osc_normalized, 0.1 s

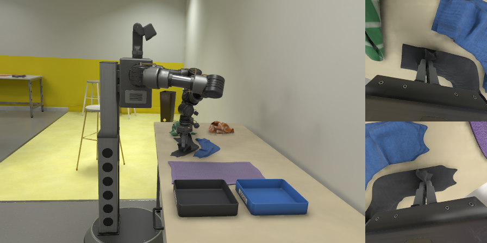R 327 -177 872, 0 0 -100, -59 -80 0, 5. L 375 65 872, 0 0 -100, 33 -94 -1, 5. Base. Camera 57 -1819 1385, 15 96 -22, 99 -14 5

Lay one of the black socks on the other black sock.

[-0.005, -0.003, -0.012, 0.000, 0.000, 0.000, 0.88, -0.010, 0.000, -0.008, 0.000, 0.000, 0.000, 0.89, 0.000, 0.000, 0.000]
